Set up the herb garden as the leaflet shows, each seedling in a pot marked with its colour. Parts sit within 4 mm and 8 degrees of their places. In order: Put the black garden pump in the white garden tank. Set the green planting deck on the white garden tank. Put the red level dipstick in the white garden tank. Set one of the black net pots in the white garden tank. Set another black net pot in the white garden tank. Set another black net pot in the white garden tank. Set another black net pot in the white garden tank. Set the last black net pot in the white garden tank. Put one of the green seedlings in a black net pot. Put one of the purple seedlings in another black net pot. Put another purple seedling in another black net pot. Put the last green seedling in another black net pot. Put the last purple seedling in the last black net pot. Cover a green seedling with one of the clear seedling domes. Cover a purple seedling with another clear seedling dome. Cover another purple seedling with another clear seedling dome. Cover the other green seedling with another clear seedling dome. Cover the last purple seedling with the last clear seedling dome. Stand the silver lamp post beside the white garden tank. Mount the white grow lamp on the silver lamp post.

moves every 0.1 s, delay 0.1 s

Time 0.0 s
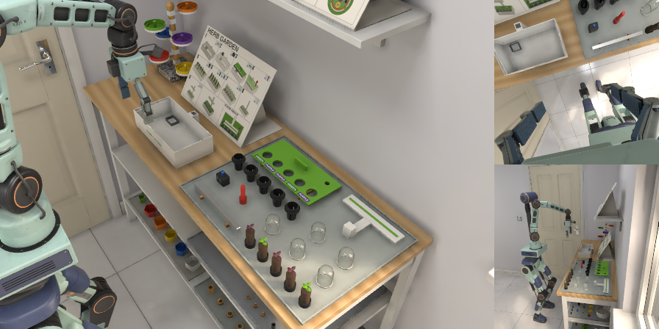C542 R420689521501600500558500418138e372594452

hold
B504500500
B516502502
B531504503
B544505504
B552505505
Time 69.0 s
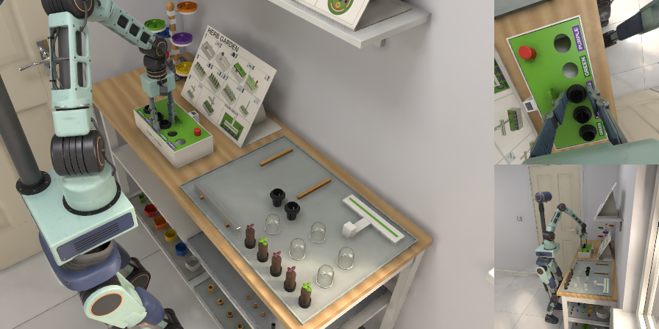C542 R425739576500600500420500440046e393611519

hold
R500489500
R502478498
R512474490
R524477480500500500503
R533484473
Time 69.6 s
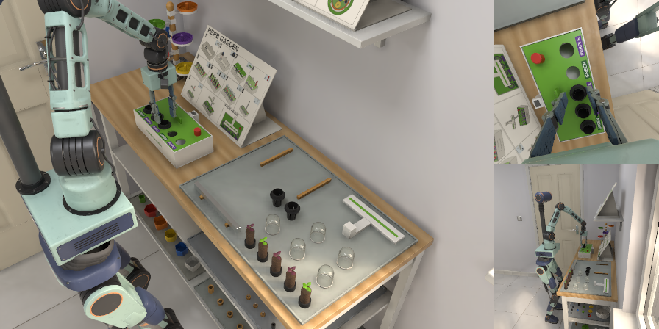C542 R432728570500600501420500440049e395606512

R538491469
R540496468
R540498467
R539499467
R539500468
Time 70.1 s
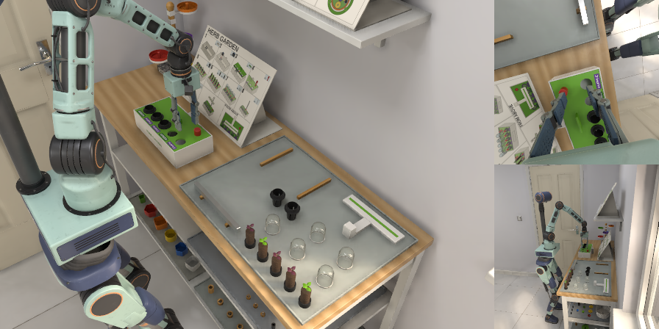C542 R452726554500600501420500440049e404602505

R540501468499500499503
R540502468e515502501
R539502468e516503502
R539503468500500500500e519504501
R540503467
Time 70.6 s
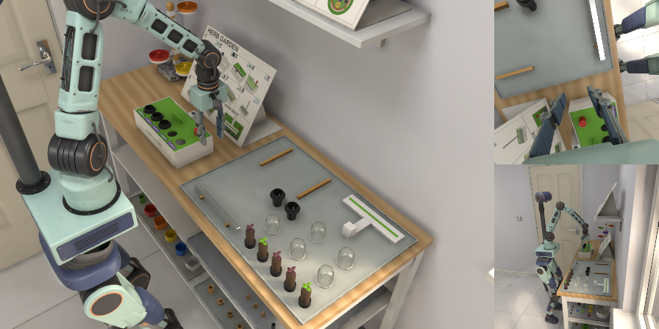C542 R474727537500600500420500440052e413603505

R540503468
R539504468
R540505468
R539506468
R539506468
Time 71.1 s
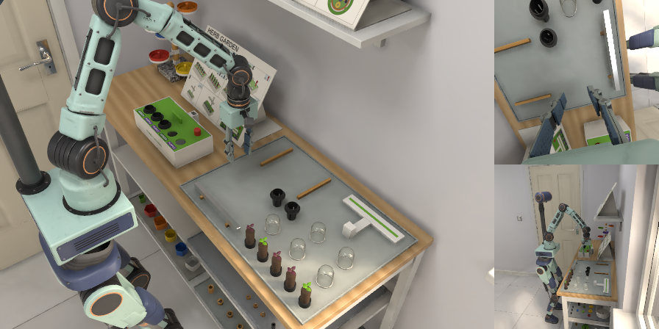C542 R496730519499600500420500440052e428608504

R540507468
R539508468
R537509469
R533508473
R526507479
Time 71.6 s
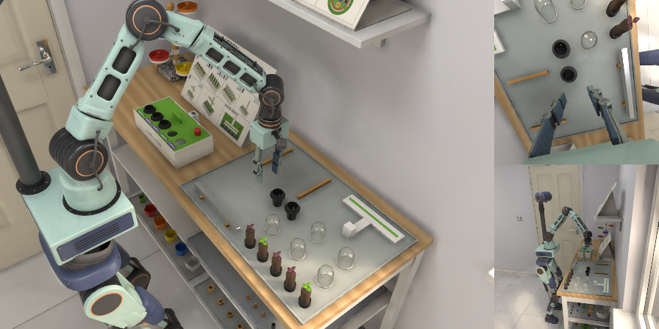C542 R517734503499600500420500440052e444616502

R517506486
R509503493
hold
R500500501
hold
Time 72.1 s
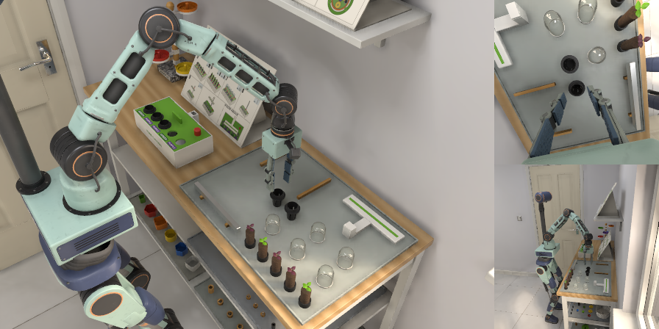C542 R522736499500600500420500440052e448618501

R500502500
R500509500
R499518500
R500521500
R500519500
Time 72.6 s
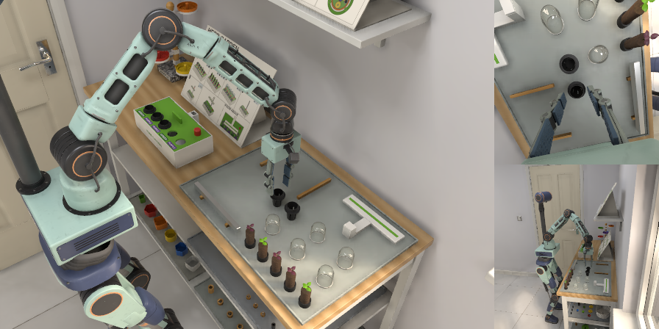C542 R522743499500600500420500440052e451621502

R500513500
R500508500
R500503500
hold
R500500500500499500481
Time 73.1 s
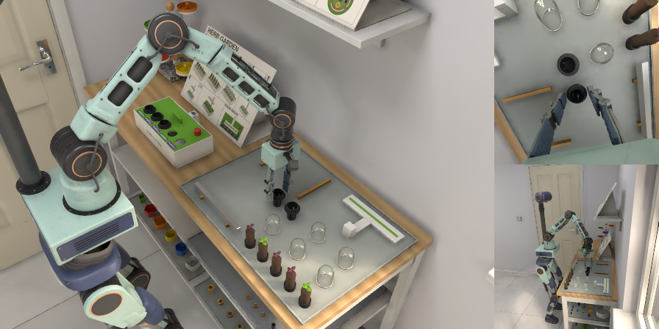C542 R522746499500600500420500440052e453623502

hold
R500500500500500500500
hold
hold
hold
R500501500500500500497
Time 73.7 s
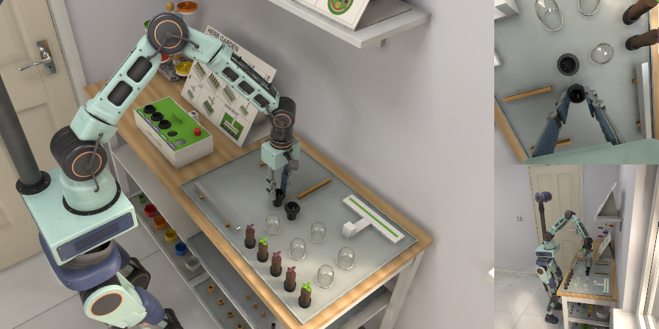C542 R522746499500600500420500440035e453623502

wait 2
R497490502
R492479506
R480474515
R468476524
R462479530
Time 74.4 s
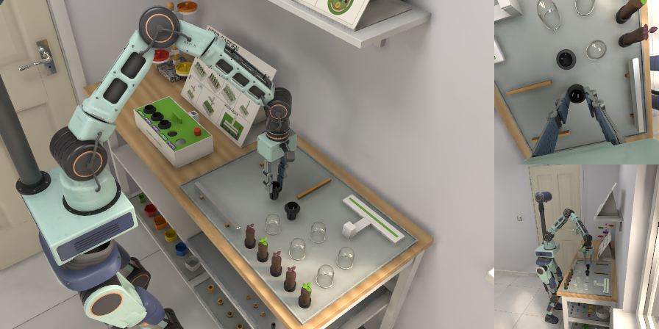C542 R515738503500600500420500440035e442615503

R460482531
R459485531e464484505
R458487532
R458488533
R459489532
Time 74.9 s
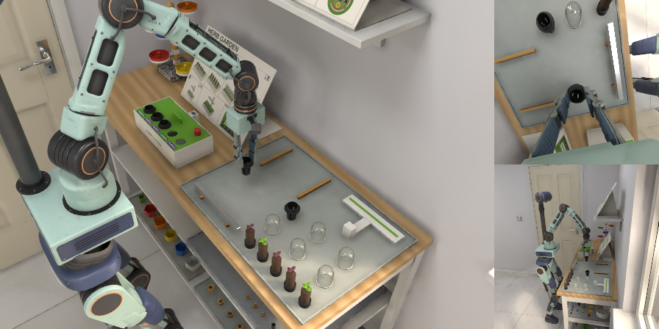C542 R490728522501600500420501440035e422605504

R458490533
R457491533
R457492532
R458493533
R458494533
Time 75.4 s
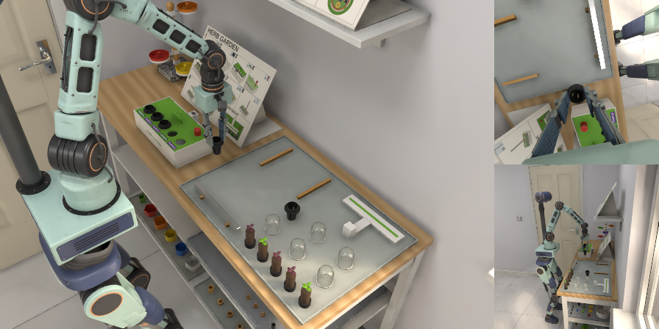C542 R467723540501600500420501440035e408601501

R457494533
R457496533
R457498533
R459500532
R462502529
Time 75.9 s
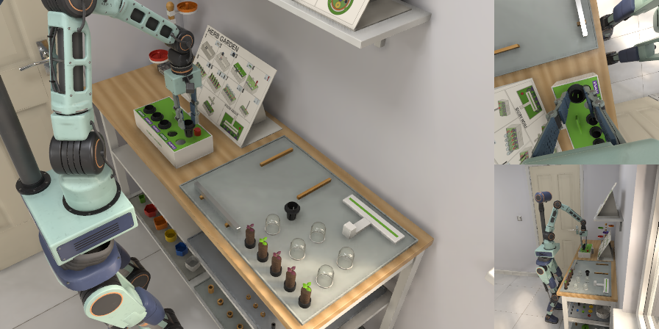C542 R445721556501600500420500440035e399600502

R470504523
R480505515
R491503507
R498501502
hold
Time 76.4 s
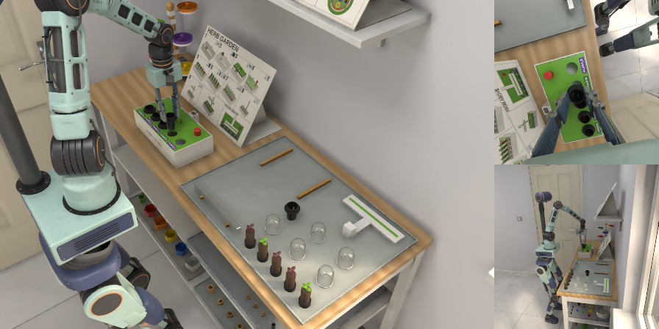C542 R433723565500600500420500440035e396602505

hold
R500507500
R500513501
R500515501
R500515500
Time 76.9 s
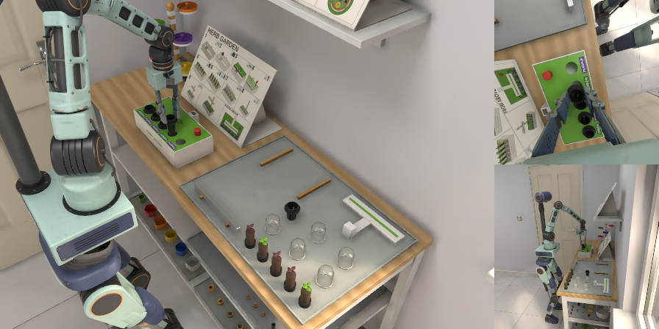C542 R433727565500600500420500440035e397603507

R500518499
R500521500
R500519500
R500516500
R500511500
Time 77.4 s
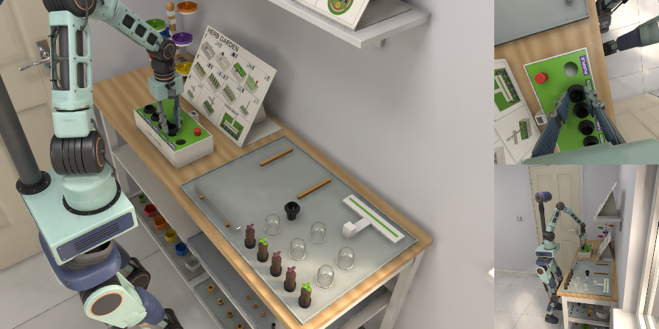C542 R433738565500600500420500440035e398607514

R500506500500500500511
hold
R500501500
hold
hold
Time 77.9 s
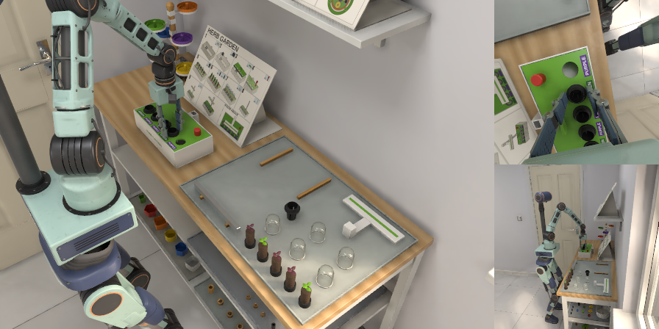C542 R433739565500600500420500440046e398607515

hold
R501489499
R504478497
R515476487
R528482476500500500503
R537488470
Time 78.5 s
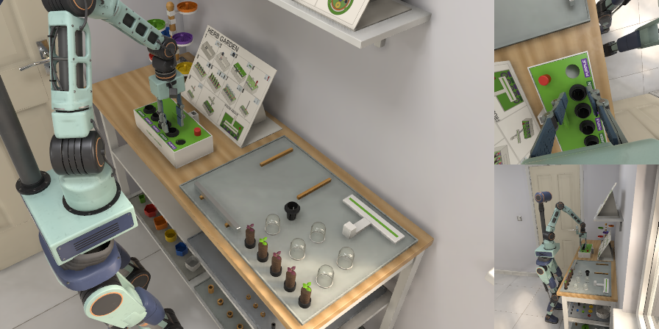C542 R440730560500600500420500440046e400603507

R539493468
R539496468
R539497467
R539498467e513501498
R540500467
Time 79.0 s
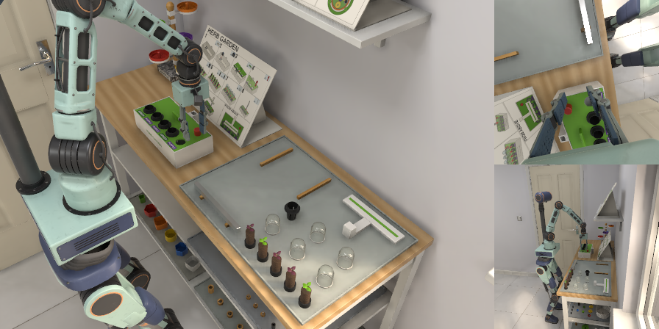C542 R460728544500600500420500440049e408601502

R540501468499500499503
R540501467
R540501467
R540502467500500500500
R539503468
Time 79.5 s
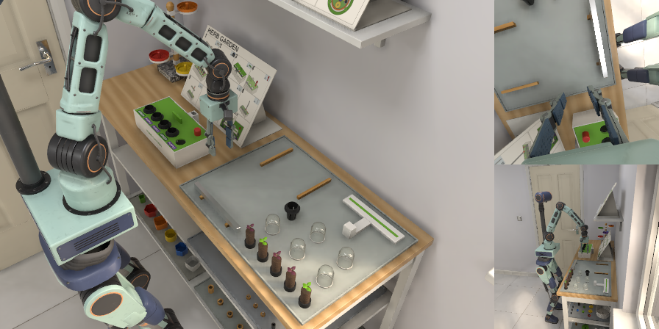C542 R484728524500600500420500440052e420604502

R539503468
R540503467
R540504467
R539504467
R539505468
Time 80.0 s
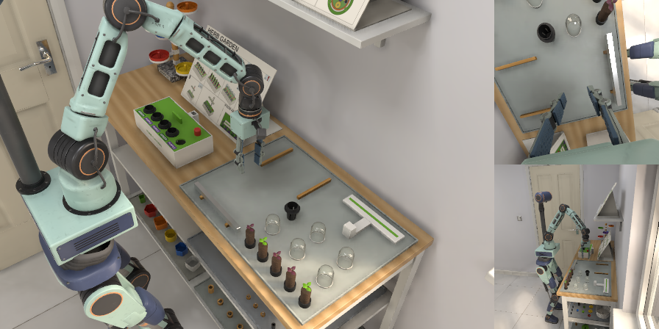C542 R504730508499600500420499440052e436610501

R539506468
R539507468
R537508469
R534508472
R526507479
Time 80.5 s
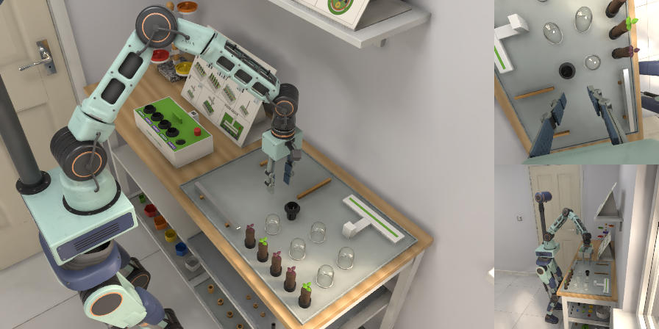C542 R525734490499600500420499440052e453620497

R518506485
R508503493
hold
hold
R500500500
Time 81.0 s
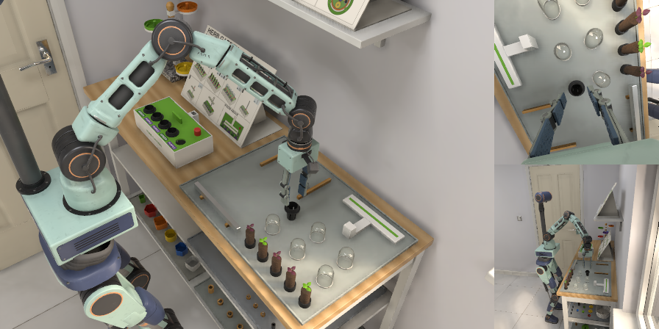C542 R532736485500600500420500440052e457623495

R500502500
R500510500
R500518500
R500521500500501500500
R500518500
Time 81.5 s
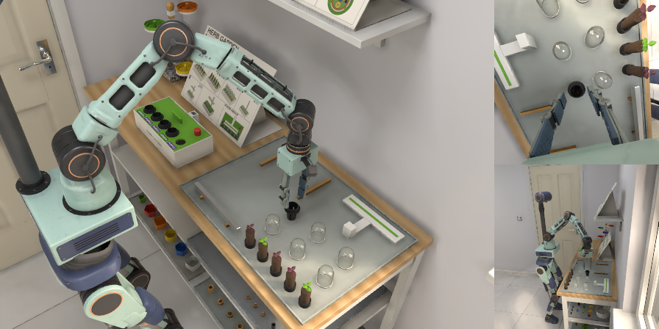C542 R532742485500600500420500440052e459625496

R500512500
R500508500
hold
R500501500
R500500500500500500481
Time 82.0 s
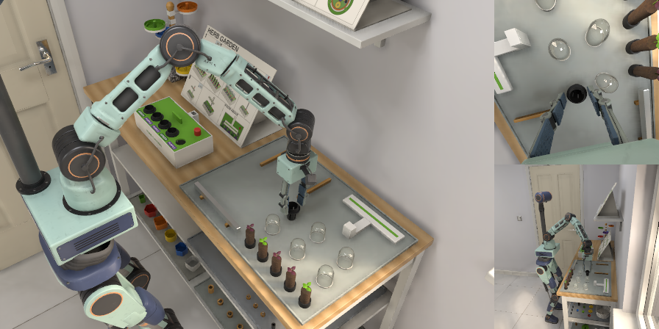C542 R532746485500600500420500441052e460627496

hold
hold
hold
hold
hold
R497490501500500500497
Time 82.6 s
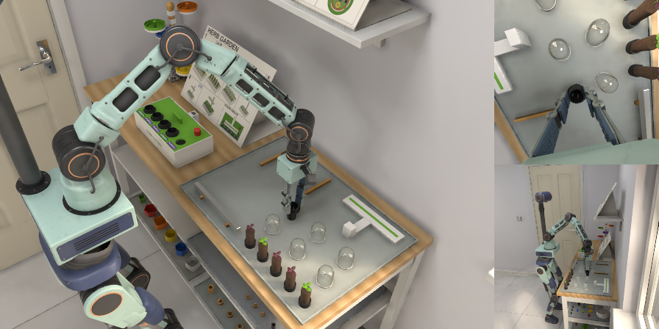C542 R532746485500600500420500441035e460627496

R493480504
R483475514e478481507
R472477523e470477511
R464480528500500500500e465476510
R462483529
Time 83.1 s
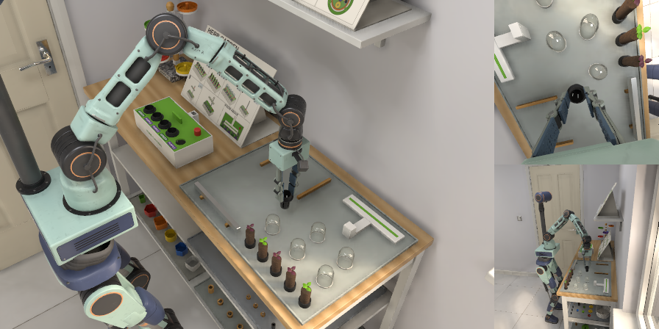C542 R523735492500600500420500440035e447617499

R462486530
R461487531
R461489531
R461490531
R461490531
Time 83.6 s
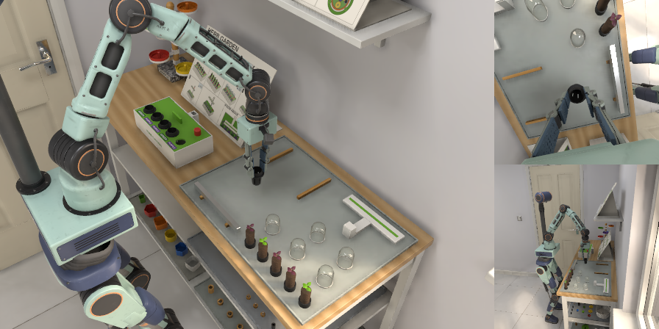C542 R501728509501600500420501441035e428606500

R461491531
R460492531
R460493531
R461493531
R461494530
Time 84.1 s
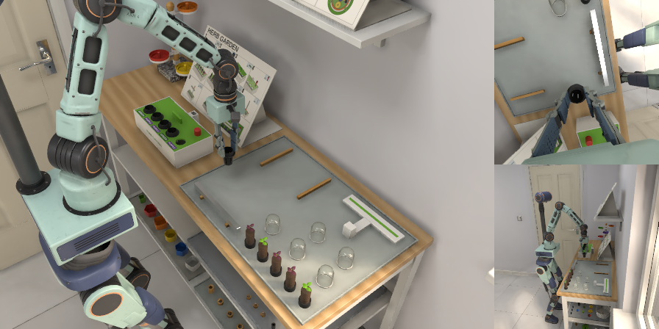C542 R479724526501600500420501440035e413600497

R461495531
R460496531
R460497532
R460498531
R462501530
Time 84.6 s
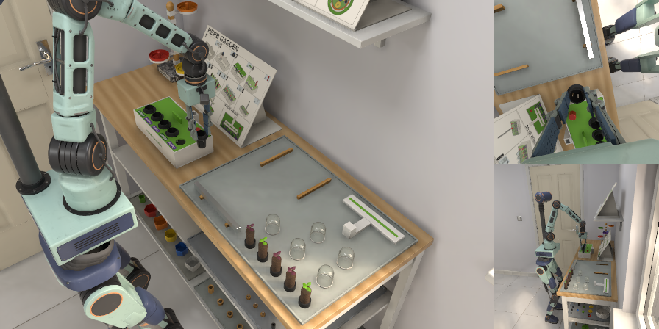C542 R455721544501600500420501440035e404598496

R465503527
R474504521
R483504514
R491503507
hold
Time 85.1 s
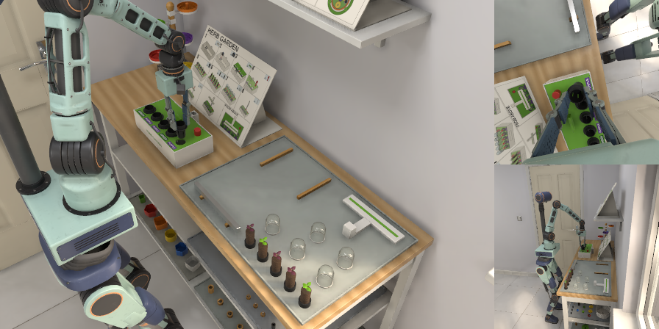C542 R442723554501600500420500440035e400599499

hold
hold
R500506499
R500513499
R500516500
